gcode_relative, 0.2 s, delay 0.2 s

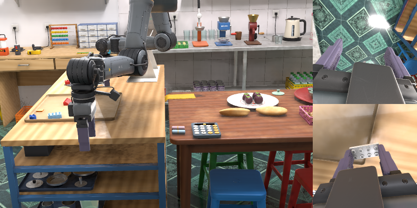R 297 -343 933, 1 0 -100, 35 -94 0, 57. L 203 737 1051, 0 0 -100, 0 -100 0, 94. Base. Camera -27 1858 1527, 2 -95 -31, -100 -1 -3

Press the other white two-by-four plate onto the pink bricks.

T1 G91 G1 X26.3 Y-36.5 Z10.6 A0.0 B0.2 C5.0 S47.2
